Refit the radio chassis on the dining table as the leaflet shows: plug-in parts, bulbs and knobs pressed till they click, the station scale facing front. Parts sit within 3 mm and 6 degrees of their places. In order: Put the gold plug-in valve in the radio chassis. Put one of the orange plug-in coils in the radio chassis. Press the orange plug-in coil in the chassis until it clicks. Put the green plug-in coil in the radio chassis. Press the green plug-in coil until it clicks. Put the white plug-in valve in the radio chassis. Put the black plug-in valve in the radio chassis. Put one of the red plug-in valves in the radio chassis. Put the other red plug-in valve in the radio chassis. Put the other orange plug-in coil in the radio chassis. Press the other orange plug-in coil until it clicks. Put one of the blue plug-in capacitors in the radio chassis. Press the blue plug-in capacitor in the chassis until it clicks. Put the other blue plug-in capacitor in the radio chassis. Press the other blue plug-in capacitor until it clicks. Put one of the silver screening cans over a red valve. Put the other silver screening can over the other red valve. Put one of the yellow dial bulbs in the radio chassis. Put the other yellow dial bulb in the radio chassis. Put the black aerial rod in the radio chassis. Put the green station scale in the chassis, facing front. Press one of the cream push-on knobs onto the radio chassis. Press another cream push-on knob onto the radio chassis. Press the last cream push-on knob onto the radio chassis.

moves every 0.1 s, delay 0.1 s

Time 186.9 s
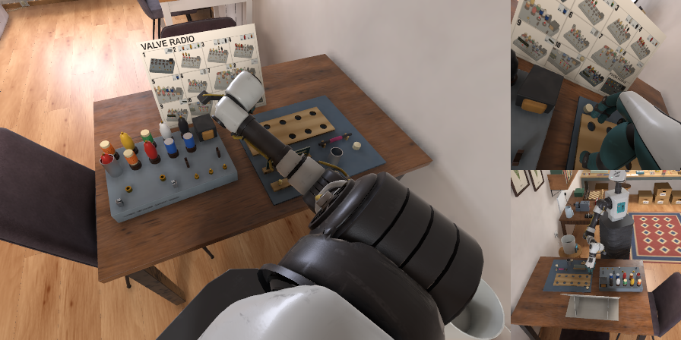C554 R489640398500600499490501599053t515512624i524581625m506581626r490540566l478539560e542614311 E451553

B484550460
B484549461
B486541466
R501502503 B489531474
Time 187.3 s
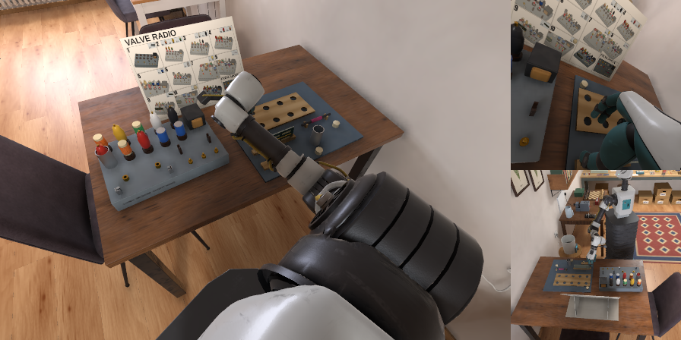C554 R489639400500600500489500599053t515512624i524581625m506581626r490540566l478539560e543614317 E451553

B494518485
hold
hold
hold
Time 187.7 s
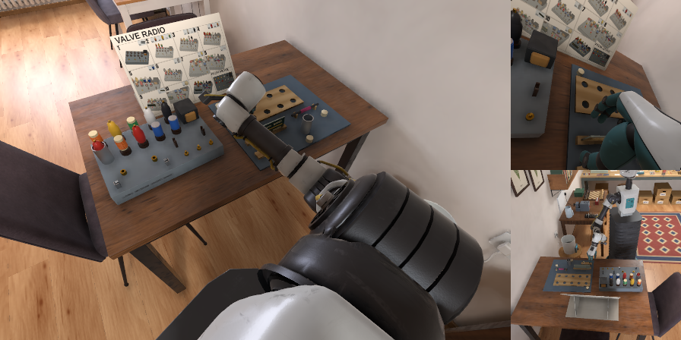C554 R490639400500600500490500599053t515512624i524581625m506581626r490540566l478539560e544614318 E451553

hold
hold
R513498502500505500500
R529501510500510500500
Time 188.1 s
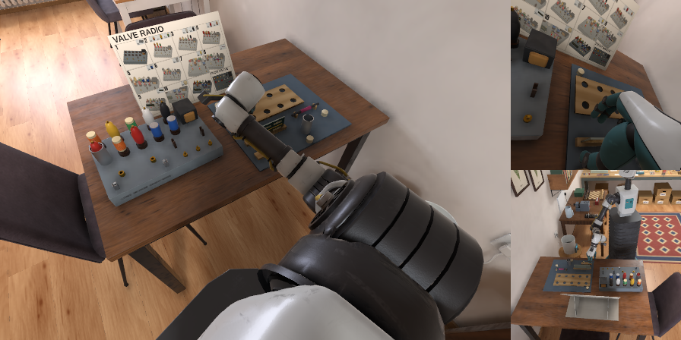C554 R489640399500600500490500599053t515512624i524581625m506581626r490540566l478539560e543614315 E451553

R544503516500514500500
R547502518500516500500
R551502518500517500500
R550501518501517500500
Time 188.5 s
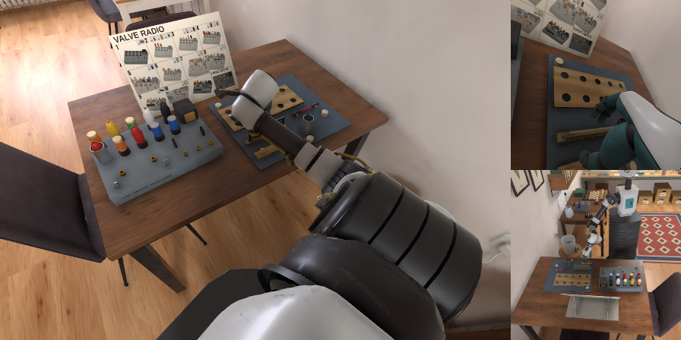C554 R504641405500600499507501600053t515512624i524581625m506581626r490540566l478539560e554608319 E451553

R550502517501517500500
R549501518501517500500
R550502518500518499500
R550502518500518499500
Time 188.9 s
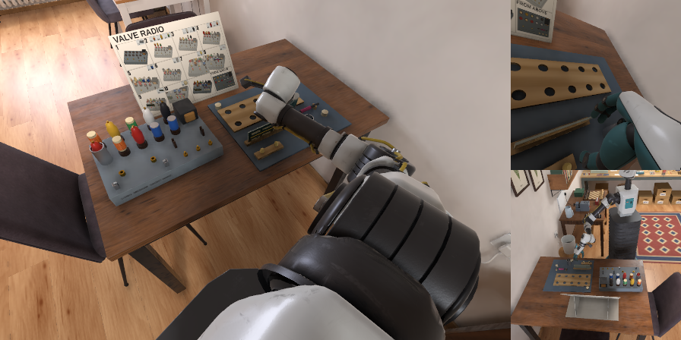C554 R524643412499600500530500595053t515512624i524581625m506581626r490540566l478539560e564598322 E451553

R549503517500517500500
R546503516501515500500
R538506513500513500500
R527507509500510499500
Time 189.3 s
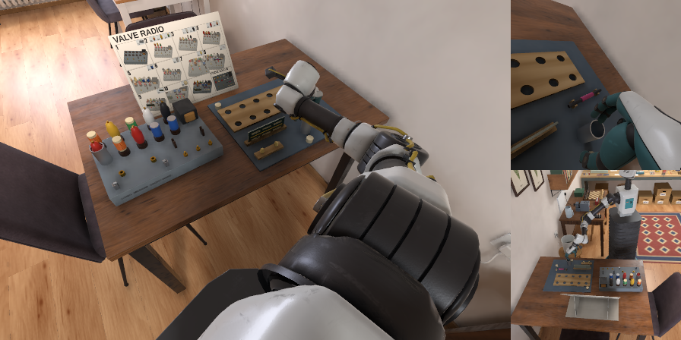C554 R543645420499600500551500586053t515512624i524581625m506581626r490540566l478539560e567593324 E451553

R514505504
hold
hold
hold
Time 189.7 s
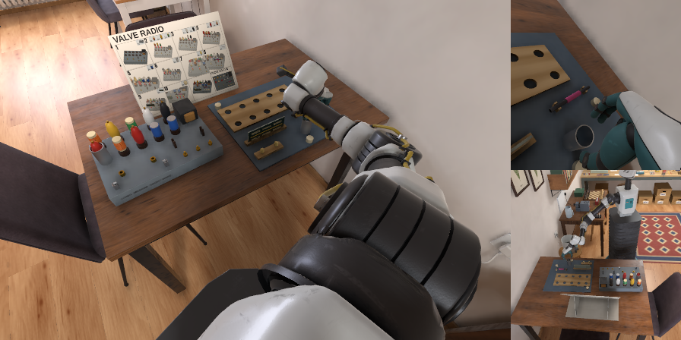C554 R551647423500600500558500581053t515512624i524581625m506581626r490540566l478539560e564594325 E451553

hold
R500509500
R500519500
R500524499
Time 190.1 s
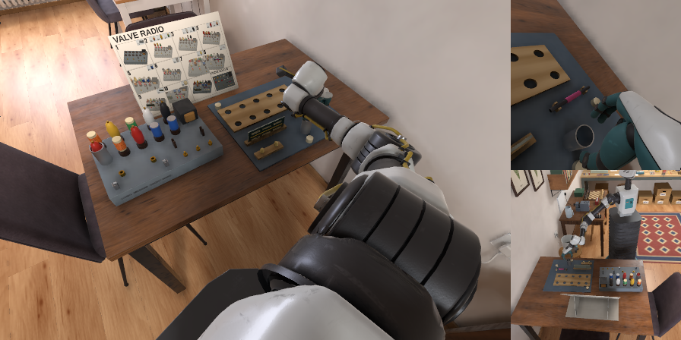C554 R551647423500600500558500581053t515512624i524581625m506581626r490540566l478539560e564595325 E451553

R500520499
R500512498
hold
hold
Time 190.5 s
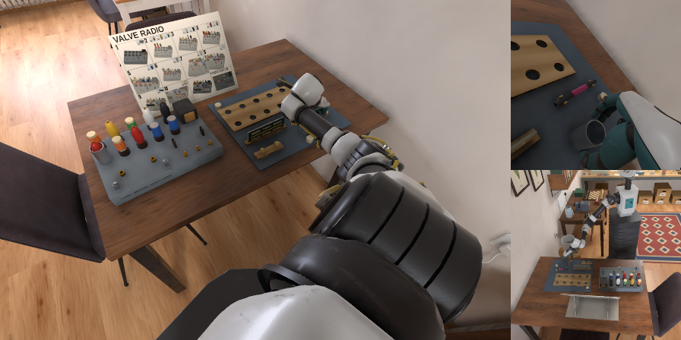C554 R551657423500600500558500581053t515512624i524581625m506581626r490540566l478539560e559600324 E451553

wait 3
R500497499
hold
R500497499
hold
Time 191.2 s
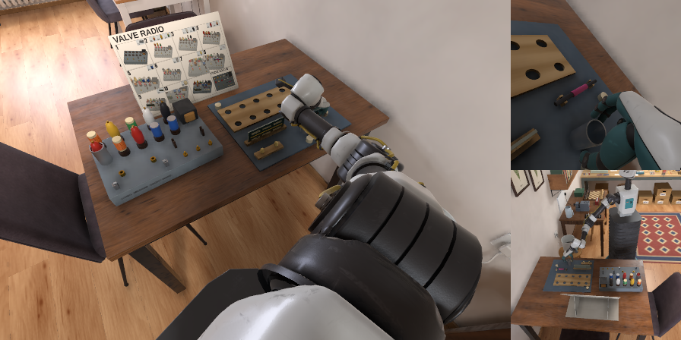C554 R551657423500600500558500581053t515512624i524581625m506581626r490540566l478539560e559600324 E451553

hold
Rt500505500i500495500m500495500
hold
Rt500505500i500495500m500495500
Rt500504500i500495500m500495500
Rt500504500i500495500m500494500
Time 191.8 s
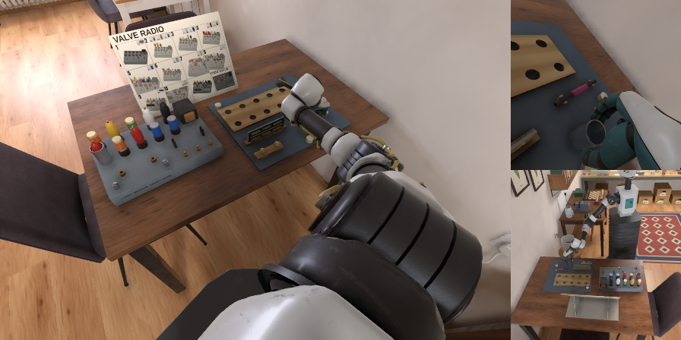C554 R551657423500600500558500581044t515517624i524576625m506576626r490540566l478539560e559600324 E451553

Rt500504500i500495500m500494500
Rt500504500i500495500m500494500
Rt500499500i500495500m500500499
Rt500504499i499499500m500498499
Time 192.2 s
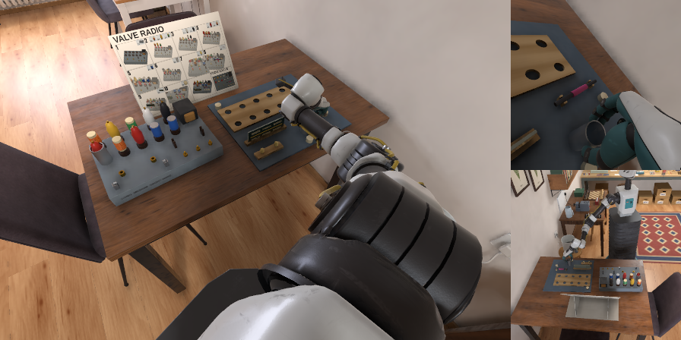C554 R551657423500600500558500581035t515520625i524571625m506570626r490540566l478539560e559600324 E451553

Rt501511498i499498499m500496498r500501498l501500498
Rt501515497i499497499m500494498r500500497
Rt501513498i499495499r500500497l501501497
R498490498i499493499m500493498r500500497
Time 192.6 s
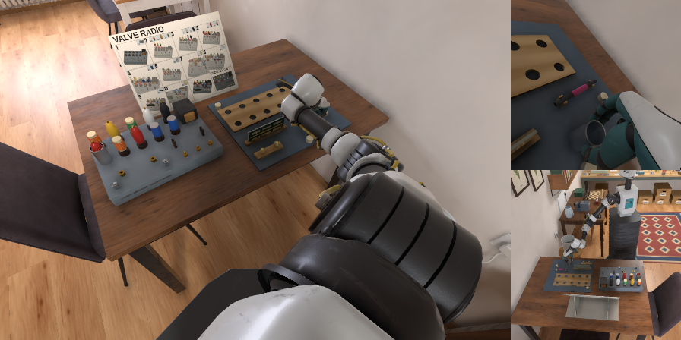C554 R551657423500600500558500581033t515521624i524571625m506570625r490540564l479539558e559600324 E451553

R494477497500499500500t501512498m500492498r500500497l501500498
R485467496501496500500t501513498r500500497l500500498
R472465493500493500500r500500497l500500498
R461467490500491500500t500515497l500500498
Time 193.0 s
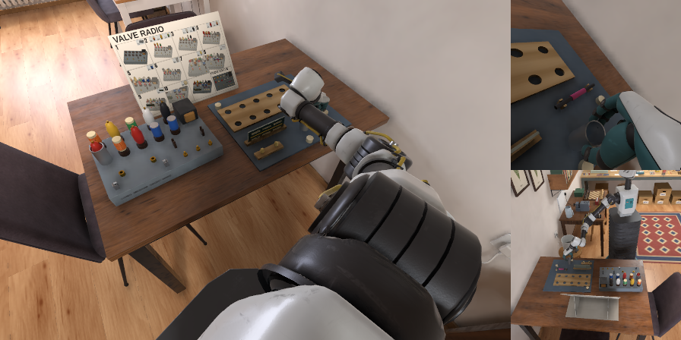C554 R550652423500600500558500582033t515521624i523570626m506569625r490540561l479540556e562596324 E451553

R453467489500489500500r500501497l500501498
R451472488500488500500l500501498
R448477488499487500500
R446483488499487500500
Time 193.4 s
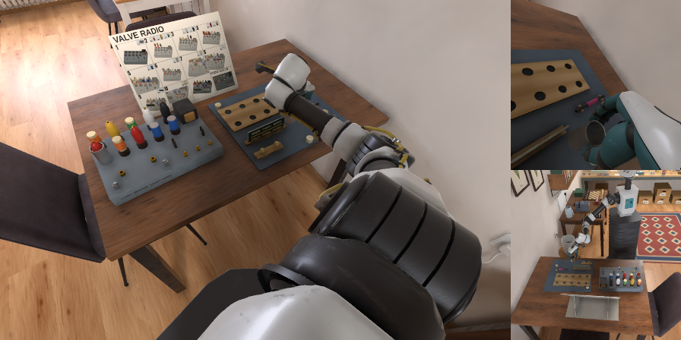C554 R534639419500600501546499589033t515521624i523570626m506569625r490540558l479540553e561596325 E451553

R444487487500487500500r500501499l500501499
R445489487500487500500
R444489487500486500500
R444489487500486501500r499501499
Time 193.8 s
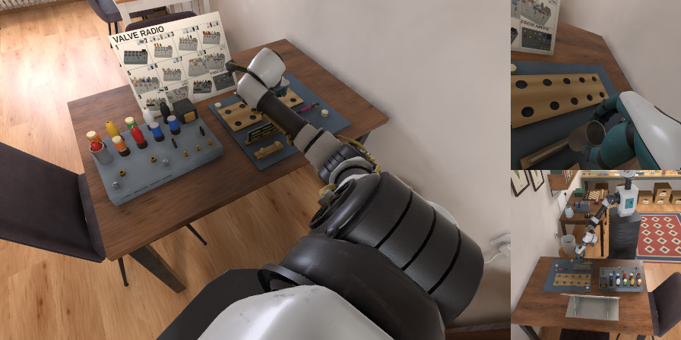C554 R510633414501600501528499596033t515521624i523570626m506569625r490541557l478542551e548605324 E451553

R444490487500486501500
R444490487500486500500
R445490487500487500500
R444489487500487500500
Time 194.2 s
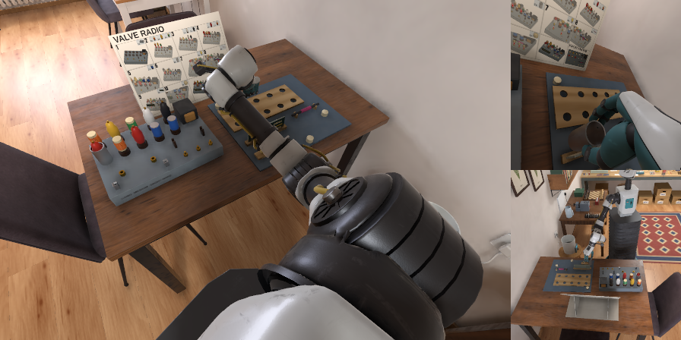C554 R491630410500600500511500599033t515521624i523570626m506569625r490542556l478542551e529610323 E451553

R445489487500487500500
R445489487500486500500
R445489487500486501500
R446489487500486501500
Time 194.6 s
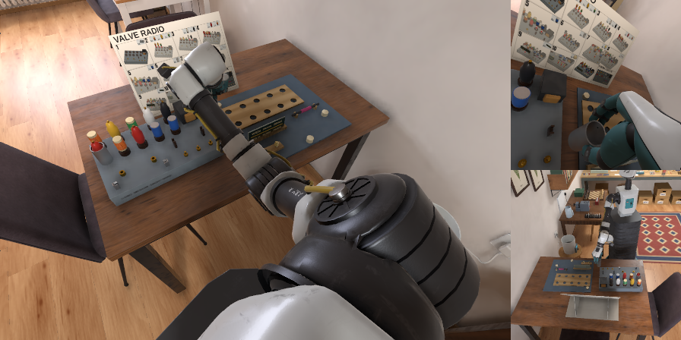C554 R466626405500600500490500600033t515521624i523570626m506569625r490542556l478542551e510611320 E451553

R445489486501487500500
R445489486501487500500
R445489487500487500500
R445489487500486501500
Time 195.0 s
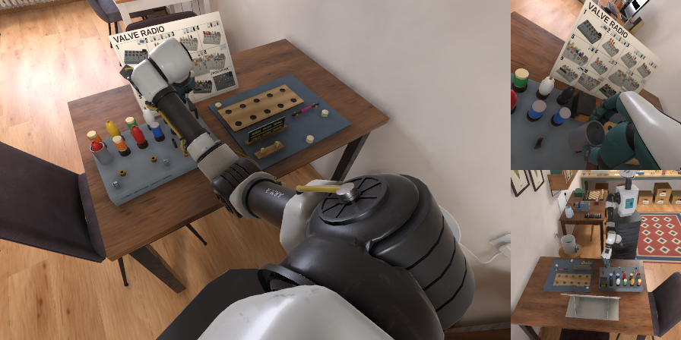C554 R444622400500600500472500596033t515521624i523570626m506569625r490542556l478542551e493606316 E451553

R445489487500486501500
R447490487501487500500
R449491488501488500500
R457498489500490500500
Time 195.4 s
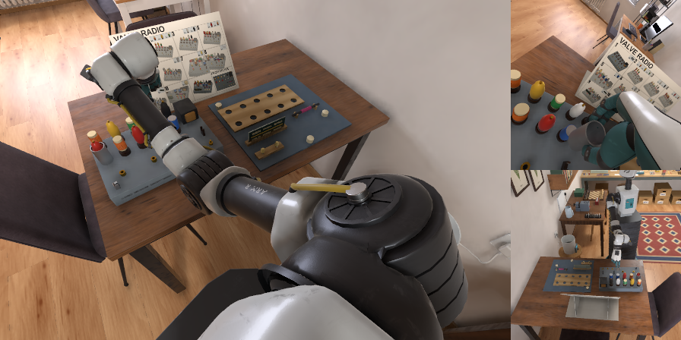C554 R425619396500600500456500590033t515521624i523570626m506569625r490542556l478542551e479597314 E451553

R470508491500492501500
R482518494500495501500
R492525497
R498521498
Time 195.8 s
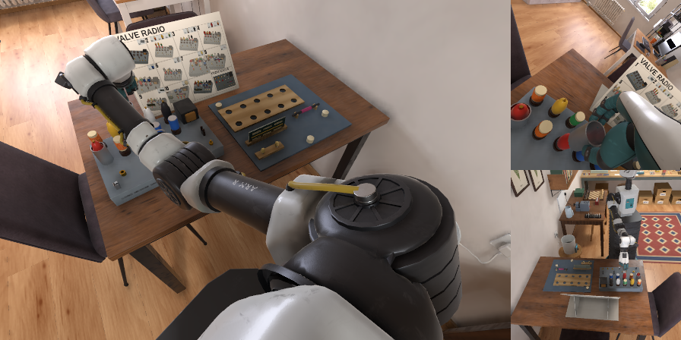C554 R409620393500600500445500583033t515521624i523570626m506569625r490542556l478542551e473591313 E451553

hold
R500501498
R500497499
hold
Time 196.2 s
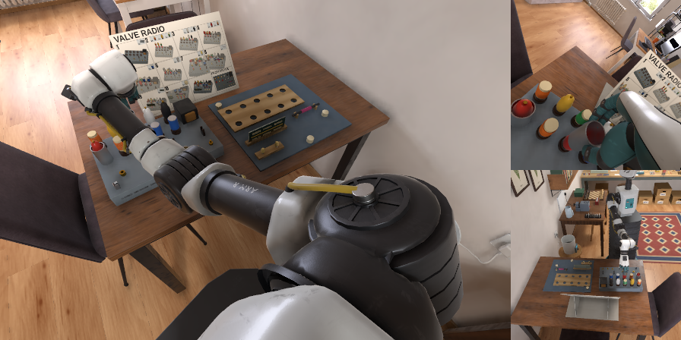C554 R408628392500600500444500583033t515521624i523570626m506569625r490542556l478542551e473593312 E451553

hold
R501500499501500500500
R501503500
R500511499
R500517499
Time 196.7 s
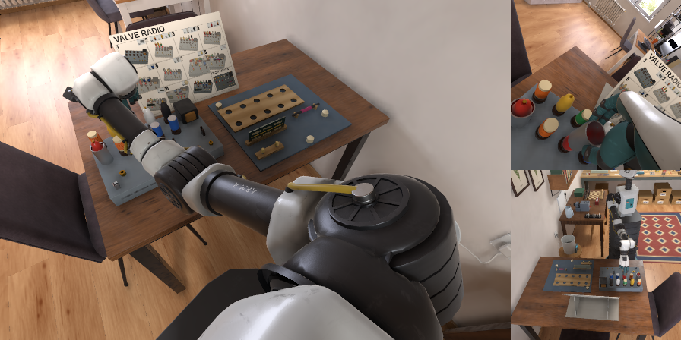C554 R408629393500600501444499583033t515521624i523570626m506569625r490542556l478542551e473593312 E451553

R500523498
R501524499
R501522499
R501516499
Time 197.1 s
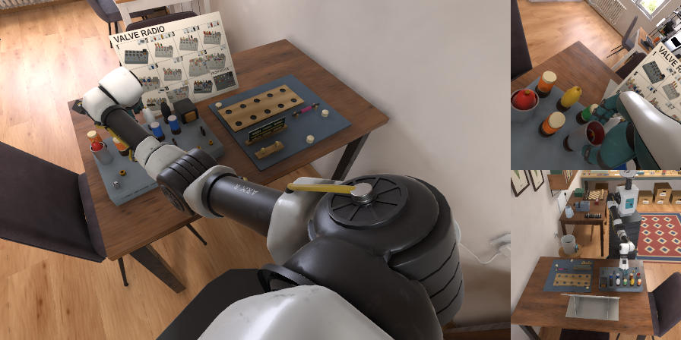C554 R408638393500600501444499583033t515521624i523570626m506569625r490542556l478542551e474594311 E451553

R500511498
R501508498
R500506498
R500505499
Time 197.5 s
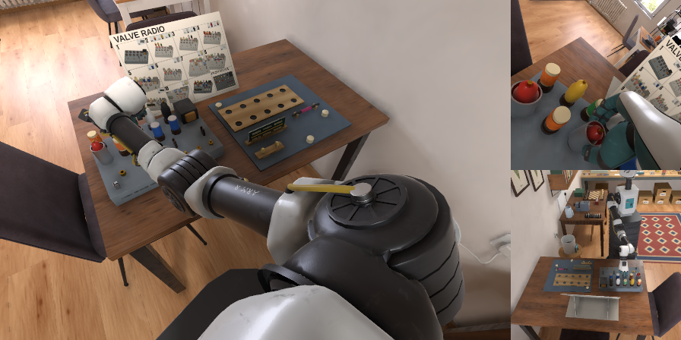C554 R408644392500600501444499583033t515521624i523570626m506569625r490542556l478542551e474595311 E451553

R500504499
R501503499
hold
R501500498
